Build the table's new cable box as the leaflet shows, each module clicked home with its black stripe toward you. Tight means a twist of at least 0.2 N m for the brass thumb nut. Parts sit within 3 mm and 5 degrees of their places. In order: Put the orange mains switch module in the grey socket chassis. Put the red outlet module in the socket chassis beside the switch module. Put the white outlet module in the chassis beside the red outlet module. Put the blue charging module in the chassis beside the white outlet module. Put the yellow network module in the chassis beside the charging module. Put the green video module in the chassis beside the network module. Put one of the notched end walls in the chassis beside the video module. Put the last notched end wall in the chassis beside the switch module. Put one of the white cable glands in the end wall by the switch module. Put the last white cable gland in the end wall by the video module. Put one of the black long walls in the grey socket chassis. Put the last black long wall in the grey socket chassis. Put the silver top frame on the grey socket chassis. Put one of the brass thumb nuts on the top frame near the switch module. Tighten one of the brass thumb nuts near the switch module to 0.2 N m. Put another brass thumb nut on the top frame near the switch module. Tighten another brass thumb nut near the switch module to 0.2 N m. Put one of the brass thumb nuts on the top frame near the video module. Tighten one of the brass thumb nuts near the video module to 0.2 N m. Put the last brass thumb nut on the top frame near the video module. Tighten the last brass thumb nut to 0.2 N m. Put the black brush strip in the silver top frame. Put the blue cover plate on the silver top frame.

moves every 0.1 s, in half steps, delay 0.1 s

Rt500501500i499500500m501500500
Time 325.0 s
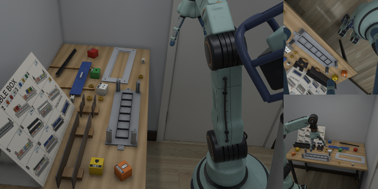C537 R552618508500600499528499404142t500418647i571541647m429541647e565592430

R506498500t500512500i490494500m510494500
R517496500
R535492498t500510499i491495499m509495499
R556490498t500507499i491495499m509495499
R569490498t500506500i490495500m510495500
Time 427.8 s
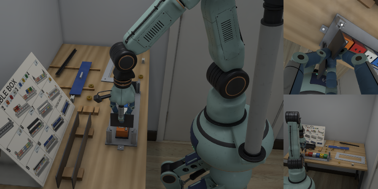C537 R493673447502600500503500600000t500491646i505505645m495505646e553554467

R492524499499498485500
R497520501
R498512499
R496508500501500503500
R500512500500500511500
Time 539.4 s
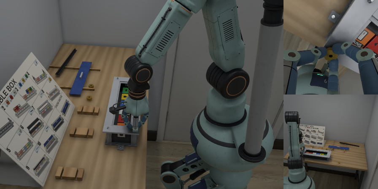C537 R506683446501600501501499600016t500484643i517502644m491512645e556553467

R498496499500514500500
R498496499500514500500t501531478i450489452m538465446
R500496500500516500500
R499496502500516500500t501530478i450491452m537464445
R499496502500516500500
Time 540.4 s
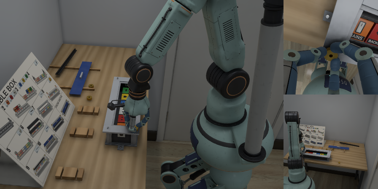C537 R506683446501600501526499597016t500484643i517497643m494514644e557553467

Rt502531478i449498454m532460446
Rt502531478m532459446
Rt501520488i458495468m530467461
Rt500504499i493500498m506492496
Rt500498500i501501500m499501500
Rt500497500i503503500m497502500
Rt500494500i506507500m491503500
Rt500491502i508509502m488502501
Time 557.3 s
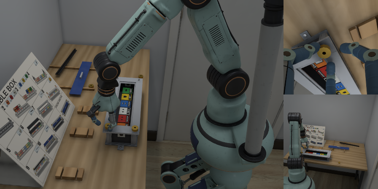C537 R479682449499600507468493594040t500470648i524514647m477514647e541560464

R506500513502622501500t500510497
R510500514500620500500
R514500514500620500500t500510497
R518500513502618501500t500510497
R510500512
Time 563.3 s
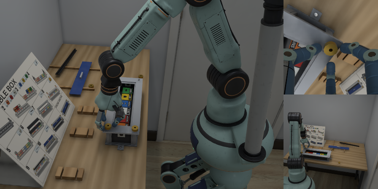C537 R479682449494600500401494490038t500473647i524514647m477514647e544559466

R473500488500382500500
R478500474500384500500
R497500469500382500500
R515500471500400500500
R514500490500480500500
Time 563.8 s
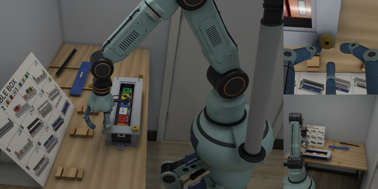C537 R475682443499600494470494405039t500472647i524514647m477514647e539561464

R505500510500568500500
R504502517500610500500
R507500515500620500500t500502499
R507500511500620500500t500503499
R506502507500622500500t500504499
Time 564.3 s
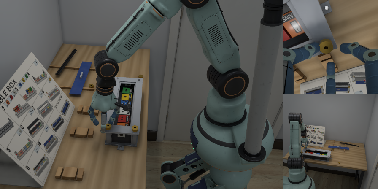C537 R476682447495600498408494461040t500470647i524514647m477514647e542560465

R504500506500622500500
R500500504500622500500t500505499
R500500504500620500500t500506499
R500500504501620503500
R500500506501620503500t500508498
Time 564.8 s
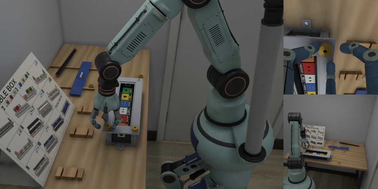C537 R478682449496600504417494556040t500470648i524514647m477514647e542560464

R500500506500620500500
R499500508500622500500t500509497
R502500511502620501500t500509497
R508500514502620501500t500509497
R511500515502620501500t500510497
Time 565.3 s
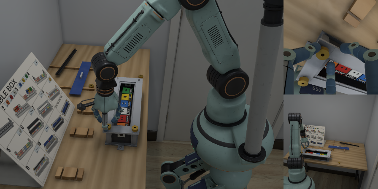C537 R479682450502600507511493599040t500471647i524514647m477514647e540561464

R516500515502622501500
R517500513500604500500t500510497
R500500511500524500500
R479500509501440498500t500508497
R472502496501398498500
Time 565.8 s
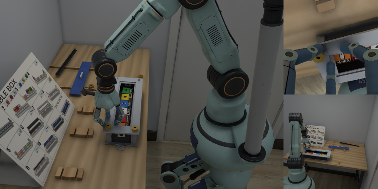C537 R480682453505600505568492573035t500477646i524514647m477514647e540561465

R477500481500390500500t500501500
R487500474499388502500t500494502
R497500473499388502500t500493502
R507500477500388500500
R513500483500388500500t500497501
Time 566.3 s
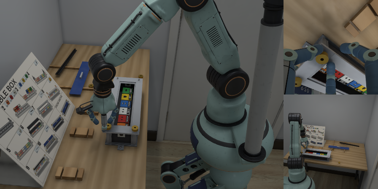C537 R476682447498600507462493592037t500474646i524514647m477514647e540561463

R517500489500390500500
R517498496500388500500
R513500505500390500500
R508500512498388499500
R502500511501390498500
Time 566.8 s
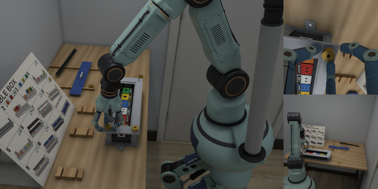C537 R480682446494600502403493523038t500473647i524514647m477514647e543559464

R496500511500390500500
R488500508500390500500
R484500503500388500500
R483500494500388500500
R482500485500388500500
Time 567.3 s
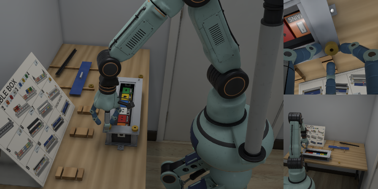C537 R478682448496600495431494428038t500473647i524514647m477514647e543559466

R489500479500390500500
R497502475500390500500
R504500472500388500500
R514500473500390500500
R526500487500388500500
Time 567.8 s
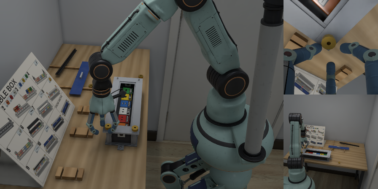C537 R477682441503600494527493404038t500473647i524514647m477514647e538562464

R534500500500406500500
R516500508500486500500
R496500511500568500500
R493500512500610500500t500503499
R496500509500620500500
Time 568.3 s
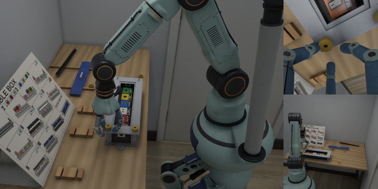C537 R480682442503600494542493409040t500470647i524514647m477514647e540561464

R499500504500622500500t500505499
R497502501500620500500
R495502502498620499500t500508498
R490500505498620499500
R488500508500620500500t500510497
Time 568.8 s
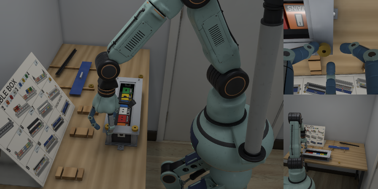C537 R478682444497600495438494422041t500468648i524514647m477514647e542560465

R490500509500622500500t500510497
R492500510499622502500t500511497
R494500511499622502500t500512497
R496500509499622502500t500512496
R499498508499620502500t500513496
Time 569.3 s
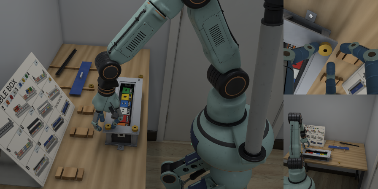C537 R477682448495600502402494520041t500469648i524514647m477514647e542560465

R500498511499620502500t500513496
R503498510501622503500t500513496
R502498507501620503500t500514495
R500498504501622503500t500514495
R505500504499622502500t500515495
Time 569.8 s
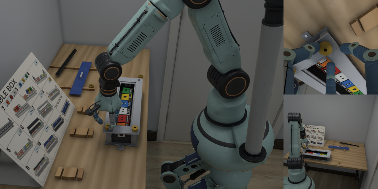C537 R481682450500600507473493596040t500470647i524514647m477514647e542560464

R507500505501614503500
R500500506501572503500t500515495
R493500508501528503500t500516495
R491500512500510500500t500516494
hold
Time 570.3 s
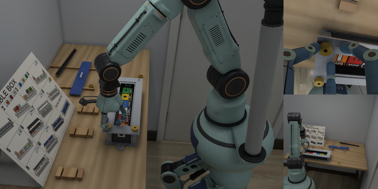C537 R482682449504600507535492593040t500471647i524514647m477514647e541560464

Rt500517494
R497500507499500502500
R493502497494488504500t500518494
R489504485490472505500
R492502488490462503500t500514494
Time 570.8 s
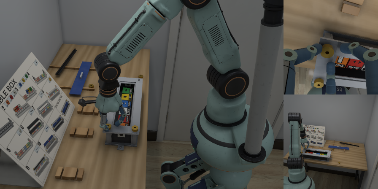C537 R481683447501600503525497597034t500479645i524514647m477514647e541560464

R495500496496460500500
R499498502500476500500t500504497
R501498503500492500500t500502499
Rt500500499
Rt500499501
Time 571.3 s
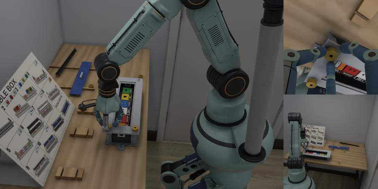C537 R481683446501600501506499600032t500482643i524514647m477514647e541560464

Rt500497502i495497500m504497500
Rt500495503
Rt500495502i495497500m505497500
Rt500496501i495497500m505497500
Ri495497500m505498500
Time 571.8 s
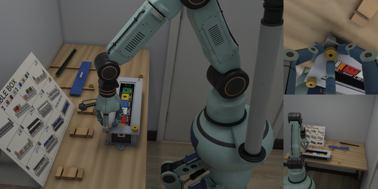C537 R481683447501600501506499600028t500476646i518511647m482510647e541560464

Ri495497500m505497500
Ri499499499m505497500
Rt500501500i497498499m502499499
Rt500512496i483490491m515492491
Rt500527486i466481474m532482474
Rt500536474i456474452m543475453
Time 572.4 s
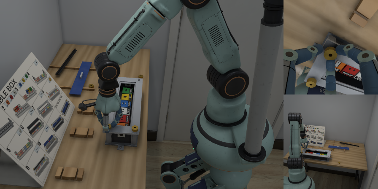C537 R481683447501600501506499600021t500478646i516509647m486508647e541560464

Rt500536472i455474446m544475447
Ri456473448m544475449
Rt500535473i463469453
Ri465467454
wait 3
Ri466466454
R499498497499506502500
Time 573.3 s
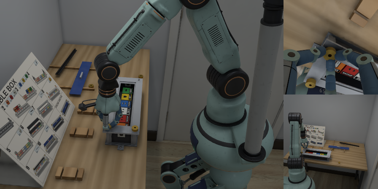C537 R481683447501600501506499600015t500482644i507513644m487507645e541560464

R499498497499512502500
R500496496500514500500
R500498496500514500500t499536472i466466454m543476450
R498498495500516500500
R498496495500516500500
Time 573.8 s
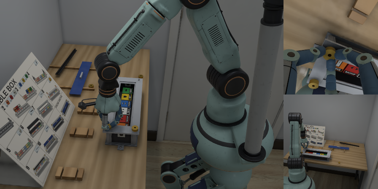C537 R481683447501600501516499599015t500481644i508511644m489507645e541560464

R498498495499514502500
R497498497499514502500t499537471i464466453m540475451
R495498496500516500500
R495498496500516500500t499536472m539475452
R495498496499514502500
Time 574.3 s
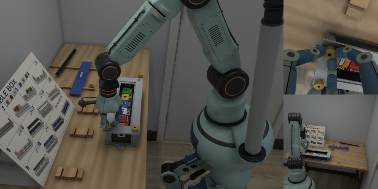C537 R481683447501600501531499595015t500481644i512509645m491509644e541560464

R495498496499516502500
R493498495500516500500t499536472i461468453m537473454
R493498495500514500500m535473456
R493498495499516502500
R493498495499516502500m533472457
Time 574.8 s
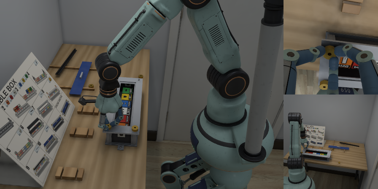C537 R482683447501600501543498590015t500481644i514507645m495510643e542560464

R491498496498516499500
R491498496498516499500i458471452m531471459
R491498496499514502500
R491498496499514502500i457473453m529470460
R491498496499516502500
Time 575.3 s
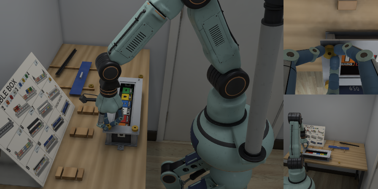C537 R482683447501600501555498584016t500480644i516505646m497510642e542560464

R491498496499516502500m528469461
R490498498499516502500
R490498498498516499500t500537471m527468461
R490498498498516499500
R490498498499516502500i456475453m526467462
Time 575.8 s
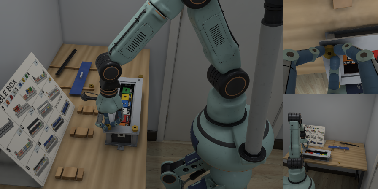C537 R482683447502600501565498576015t500480644i516505646m497510643e542560464

hold
Rt501538471m525466462
hold
hold
Rt500522488i474484481m519480481
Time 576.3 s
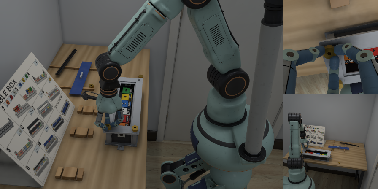C537 R482683447501600501569498572016t500480644i515506646m497510643e542560464

Rt500500499i499500500m501500500
Rt500498500i501501500m498501500
Rt500496500i503500499m497500499
Ri502499499
R496500499500502500500t500499500m501498499
Rt500503500m502497499
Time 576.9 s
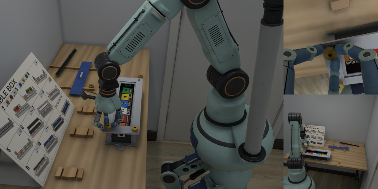C537 R481683447501600501570499572024t500476644i518507646m492515644e541560464

Rt500505500m502496499
R500492500
R500478500m502495498
R496470509500488500500m503494498
R490470526500468500500i502501501m500497499
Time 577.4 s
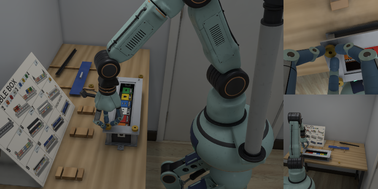C537 R480679447501600501568499574018t500481644i518507646m494511643e544559465

R487482540500452500500t500497501i504504501m490502502
R483496549500440500500t500496502i503505501m487503504
R483504556500432500500t500495502m488503503
R481508561500426500500m493501502
R480510565500420500500m496500501
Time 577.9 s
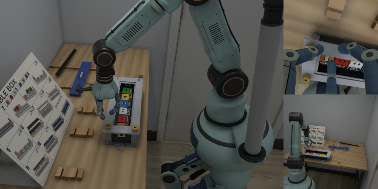C537 R476677461501600500517500599031t500476646i521512647m481513646e543559469

R477512566500416500500
R478512571500412500500
R477512572502412501500
R478512571502412501500
R478512571500412500500
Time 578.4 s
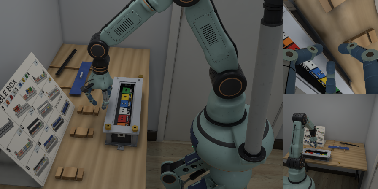C537 R470680480501600500440500580033t500476646i521512647m479512647e537562475

R478512571500412500500
R478512571502410501500
R478512571502412501500
R478510571502414501500
R478512571500412500500
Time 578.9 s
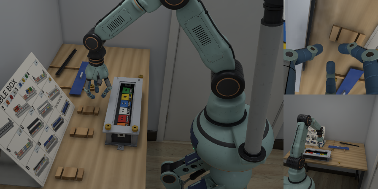C537 R464683500501600500401501511033t500476646i521512647m479512647e531568482

R478512571500412500500
R478512571502412501500
R478510569502412501500
R478512569500412500500
R476512570500412500500
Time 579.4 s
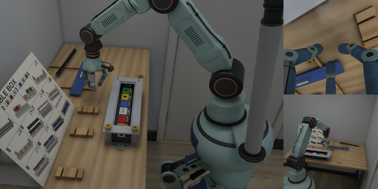C537 R458687519501600500425501434033t500476646i521512647m479512647e524575491

R478512569502414501500
R480512565502420501500
R482516559500426500500
R481522555500432500500
R486526544502446501500
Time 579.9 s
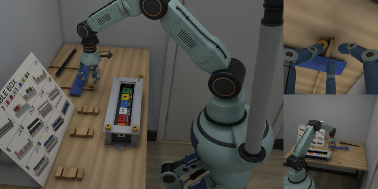C537 R453690534502600499482500402033t500476646i521512647m479512647e520583499

R491526524501468503500
R496520511501484503500
hold
hold
hold
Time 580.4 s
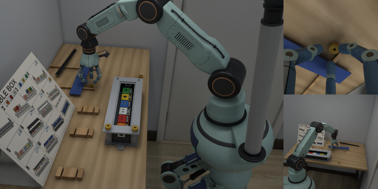C537 R451695540501600500504500400033t500476646i521512647m479512647e517588503

R500514500
R500528500
R500534500
R500530500500498500500
R500518500
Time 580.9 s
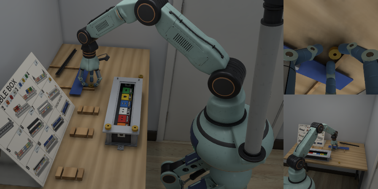C537 R451701540501600500504500400033t500476646i521512647m479512647e516591503

R500506500500500500500
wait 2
Rt500505500i495498500m504498500
hold
Rt500505500i495497500m504498500
Rt500505500i500500499m500500499
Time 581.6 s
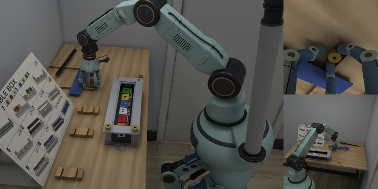C537 R451702539501600500504500400026t500480646i519511647m481511647e515592504

Rt500505500i500500499m500500499
Rt500505500
Rt500505500m500501500
Rt500505500
Rt500505500
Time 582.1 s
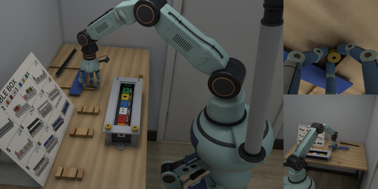C537 R451702539501600500504500400022t500487647i519510646m481511646e515592504

Rt500501500i498500500m501499500
Rt500505497i491495496m508495496
Rt500507495i487492494m512493494
Rt500506496i489494495m510494495
Rt500507496i488494494m512494495
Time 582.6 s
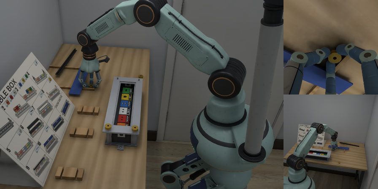C537 R451702539501600500504500400018t500490646i518509646m482510646e515592504

Rt500507496i486495493m513494494
Rm514494494
R500496500i485495493
R500484500
R503468499500498500500i484495492m515494493
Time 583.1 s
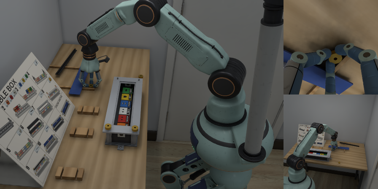C537 R451702539501600500504500400014t500492644i517508645m483509645e515592504

R517446496500490500500t500507497
R535432492500480500500i483495492m516494493
R559432486500468500500t500507496m516494492
R578440480499456497500t500508496i482495491m517494492
R581450479499454497500t500509495i480494490m519492490
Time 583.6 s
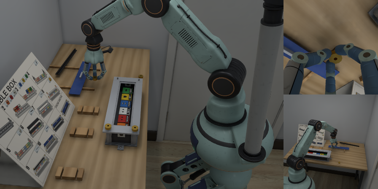C537 R461686537500600500523500403014t500493644i517508645m483509645e527575499

R578460480500456500500i479493489
R575470483500456500500m520492489
R568480483499460497500
R550496487499470497500i479494489
R528508494499484497500
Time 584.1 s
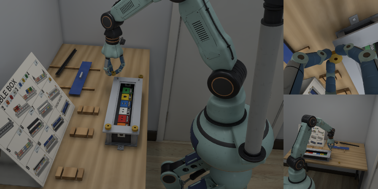C537 R479678533500600500557500418014t500493644i517508645m483509645e539564493

R511508498501494498500
R503504499501498498500
hold
hold
R496502505
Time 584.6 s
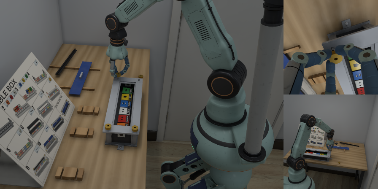C537 R483679531501600500563499422013t500494644i517508645m483509645e540563492

R494504511t500508496i478495489
R496504509
R499504502
R500508500t500507496m521493489
R500510500
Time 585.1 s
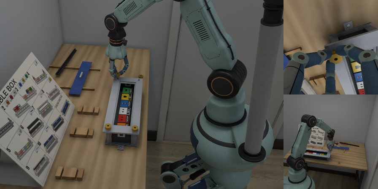C537 R482680533501600500563499422013t500494644i516509645m483509645e539564493

R500510500
R500508500500508500500m522494489
R504506500500548500500
R510504502500592500500t500506497
R512504502500614500500
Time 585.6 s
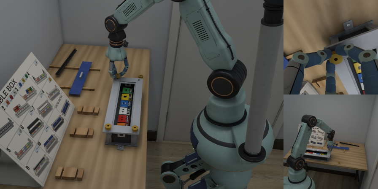C537 R483682533502600500551499414013t500494644i517509645m483510645e538565494

R512500502500618500500i478494488m521494489
R511498498500618500500i477494488
R511498493500618500500
R509498493500618500500i477495488
R508498490500616500500t500505497
